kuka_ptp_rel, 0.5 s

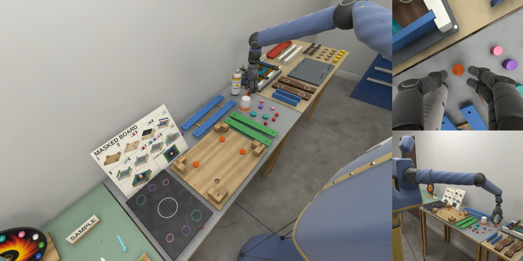R joints 93 43 -123 66 -61 14 -43, 891 -532 943, 0 1 -100, -93 36 0, 43, tips 0 -34 177, 15 32 178, -15 32 178. Torso joints 889. Base. Camera 194 416 1773, 56 -37 -74, -61 -79 -7

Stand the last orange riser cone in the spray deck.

PTP_REL {A1 -2.09, A2 -0.77, A3 -0.10, A4 -1.44, A5 1.62, A6 -0.52, A7 -0.06}
GRIP(43.4)
